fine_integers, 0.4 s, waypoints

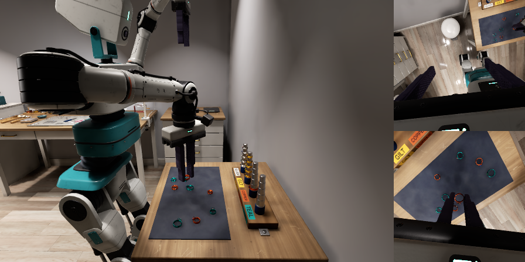R 404 -219 90, 0 1 -100, -65 -76 0, 23. L 339 180 514, 0 0 -100, 0 -100 0, 128. Base. Camera 511 -769 420, -12 94 -31, 99 12 -2
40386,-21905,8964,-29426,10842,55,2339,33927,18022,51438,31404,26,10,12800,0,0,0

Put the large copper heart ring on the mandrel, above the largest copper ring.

51759,-21258,14560,-31148,3981,-25,41,33976,18011,51433,31401,27,7,12800,-12,6,-1
